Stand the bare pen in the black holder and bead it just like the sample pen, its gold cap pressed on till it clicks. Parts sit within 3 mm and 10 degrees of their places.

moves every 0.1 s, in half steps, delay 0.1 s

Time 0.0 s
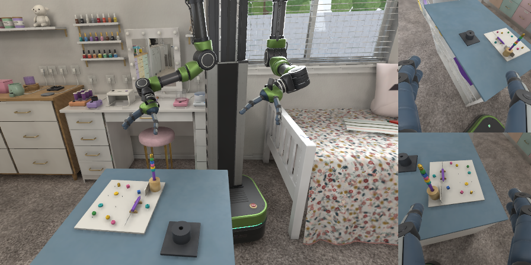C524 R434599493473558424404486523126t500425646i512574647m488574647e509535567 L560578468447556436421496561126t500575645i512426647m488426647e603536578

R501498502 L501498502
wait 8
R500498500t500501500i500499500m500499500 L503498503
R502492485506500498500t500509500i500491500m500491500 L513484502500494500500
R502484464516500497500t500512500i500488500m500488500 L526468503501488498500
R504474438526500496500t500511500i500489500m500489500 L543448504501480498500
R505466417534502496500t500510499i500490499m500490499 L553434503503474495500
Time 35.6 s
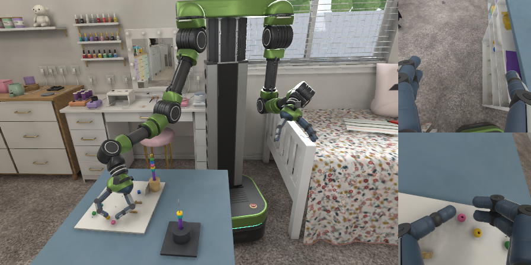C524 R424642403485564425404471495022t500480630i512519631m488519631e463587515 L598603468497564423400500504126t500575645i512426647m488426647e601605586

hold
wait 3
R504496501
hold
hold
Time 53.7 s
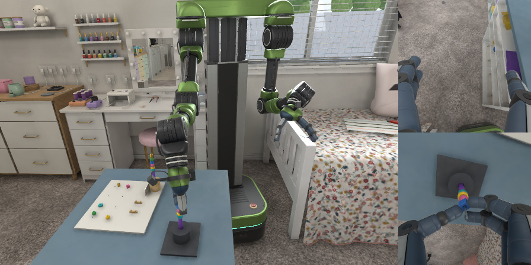C524 R485622390500600510480490598004t500488629i512513631m488507630e488570488 L598603468497564423400500504126t500575645i512426647m488426647e601605586

Rt500495500i500505500m500505500
Rt500492500i500507500m500511501
Rt500494500i500505500
hold
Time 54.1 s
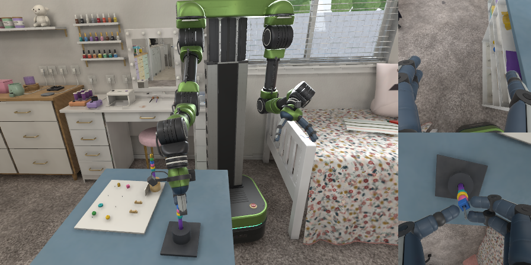C524 R486622391500600510480491598017t500482629i512518631m488514630e488570489 L598603468497564423400500504126t500575645i512426647m488426647e601605586

hold
hold
hold
R481492499
R459486496i500499500
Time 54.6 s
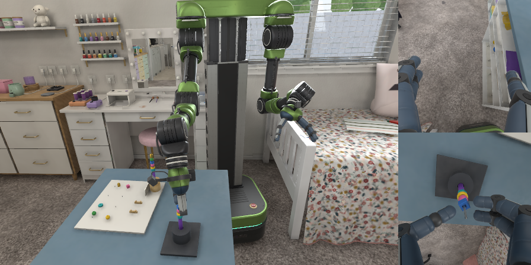C524 R485622391500600510480491598023t500479629i512520631m488519631e488570489 L598603468497564423400500504126t500575645i512426647m488426647e601605586

R439486497499494504500
R430490502498488509500
R420502513499476519500
R411514524498462528500
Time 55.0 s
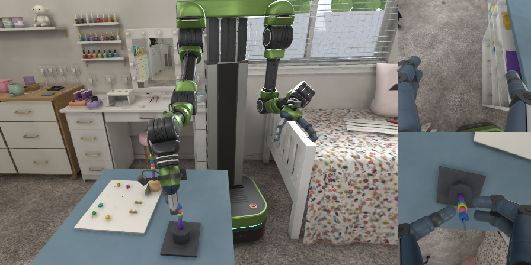C524 R476620390497600509477490597023t500479629i512519631m488519631e484569488 L598603468497564423400500504126t500575645i512426647m488426647e601605586

R400526534496450537500
R387532542492440542500
R382536546488436543500
R376538547484432544500
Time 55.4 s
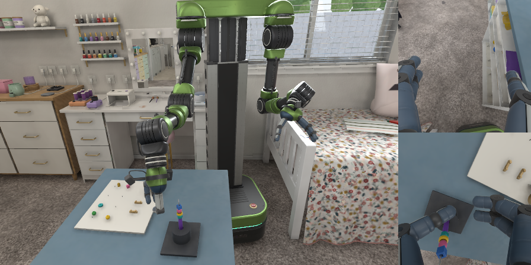C524 R459624395475597503453486587023t500479629i512519631m488519631e480577495 L598603468497564423400500504126t500575645i512426647m488426647e601605586

R376538547480432544500
R375540550477430542500
R373540550475430541500
R373538550470428538500
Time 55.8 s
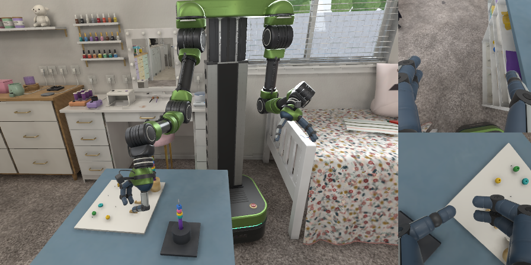C524 R438631402457588479428480566023t500479629i512519631m488519631e475587509 L598603468497564423400500504126t500575645i512426647m488426647e601605586

R373538548467428535500
R373538548464428532500
R378538547464432527500
R390534543465438523500
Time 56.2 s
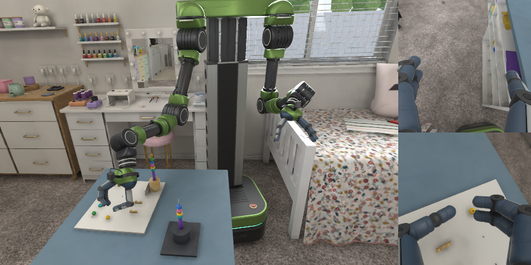C524 R417637409456573447411474537023t500479629i512519631m488519631e468592521 L598603468497564423400500504126t500575645i512426647m488426647e601605586

R410524535472448517500
R433516526477460513500
R461506516486476508500
hold
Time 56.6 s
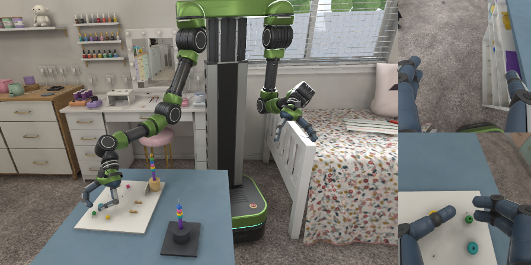C524 R403642414468559426406470516023t500479629i512519631m488519631e460590523 L597603468497564423400500504126t500575645i512426647m488426647e601605586

R495498504
hold
hold
hold
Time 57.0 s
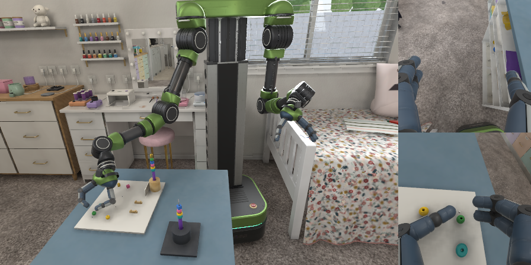C524 R402642414470557424406469514023t500479629i512519631m488519631e459590523 L598603468497564423400500504126t500575645i512426647m488426647e601605586

R501510502
R502520501
R502528501
R502526501t500504500i500495500m500495500
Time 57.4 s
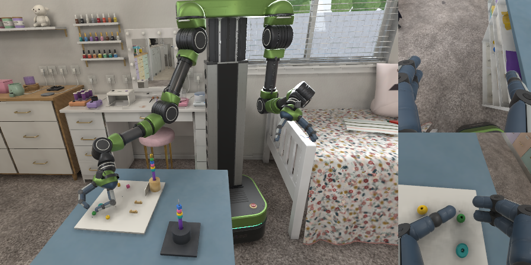C524 R402645414470557424406469514023t500479629i512519631m488519631e459589523 L598603468497564423400500504126t500575645i512426647m488426647e601605586

R501524502t500505500
R501520504t500505500m500495500
R501514502t500502499i500498499m500498499
Rt500503499i500497499m500497499
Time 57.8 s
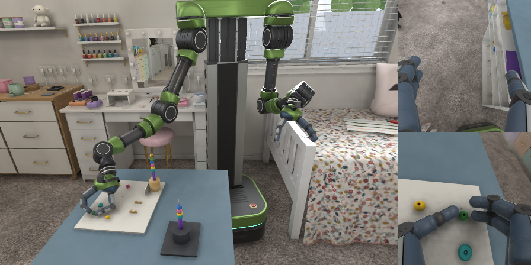C524 R402649415470557424406469514013t500484629i512515631m488515631e458588522 L598603468497564423400500504126t500575645i512426647m488426647e601605586

Rt500501500i500499500m500499500
Rt500503501i500496500m500496500
Rt500504501i500495500m500495500
Rt500505500
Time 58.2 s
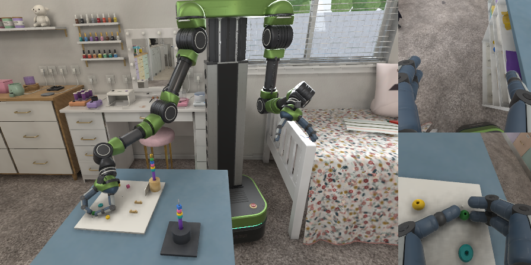C524 R402649414470557424406469514008t500486630i512511631m488513631e458588522 L598603468497564423400500504126t500575645i512426647m488426647e601605586

Rt500499500i500495500m500500499
Rt500499499i500495500m500500499
Rt500501499i500498500m500499499
Rt500504498i500500499m500497499
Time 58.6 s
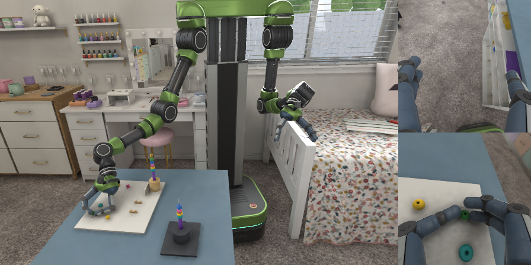C524 R402649414470557424406469514006t500486629i512506631m488513631e458588522 L598603468497564423400500504126t500575645i512426647m488426647e601605586

Rt500505498
R501496504t500504499m500496499
R501486504
R502472501t500502500
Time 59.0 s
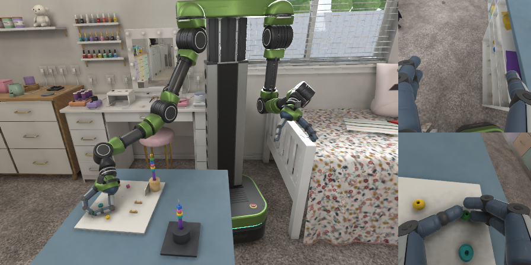C524 R402649415470557424406469514004t500489629i512507630m488513631e458588522 L598603468497564423400500504126t500575645i512426647m488426647e601605586

R506454500t500501499
R515442495t500501499
R540434488501496502500
R567432478
